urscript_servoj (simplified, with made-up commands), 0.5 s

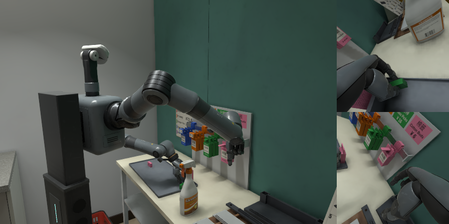R joints 56 132 -97 106 -23 30 114, 398 -544 261, -1 0 -100, 99 17 -1, 43, tips 16 6 124, 27 86 125, 6 44 74, -13 40 67. L joints 45 6 -76 82 38 -45 11, 423 -243 35, 0 -5 -100, -27 96 -5, 3, tips 17 -32 124, 25 -60 125, 6 -44 75, -13 -40 67. Torso joints 684. Base. Camera -526 -975 667, 74 65 -18, 66 -75 -2
right: servoj([0.9785, 2.2984, -1.6925, 1.8449, -0.4041, 0.5253, 1.9900])
right: rq_move(142)
right: set_thumb([0.016, 0.006, 0.124])
right: set_index([0.027, 0.086, 0.125])
right: set_middle([0.006, 0.044, 0.074])
right: set_ring([-0.013, 0.040, 0.067])
left: servoj([0.7864, 0.1020, -1.3295, 1.4326, 0.6577, -0.7917, 0.1943])
left: rq_move(246)
left: set_thumb([0.017, -0.032, 0.124])
left: set_index([0.025, -0.060, 0.125])
left: set_middle([0.006, -0.044, 0.075])
left: set_ring([-0.013, -0.040, 0.067])
set_torso([0.684])
set_base([0.000, 0.000, 0.0000])

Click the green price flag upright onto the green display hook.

right: rq_move(141)
right: set_index([0.027, 0.087, 0.125])
right: set_ring([-0.013, 0.040, 0.066])
left: servoj([0.8058, 0.1259, -1.3197, 1.4744, 0.6966, -0.8123, 0.1692])
left: rq_move(255)
left: set_thumb([0.018, -0.045, 0.120])
left: set_index([0.024, -0.047, 0.120])
left: set_middle([0.006, -0.044, 0.072])
left: set_ring([-0.013, -0.040, 0.064])
set_base([0.000, 0.000, -0.0003])
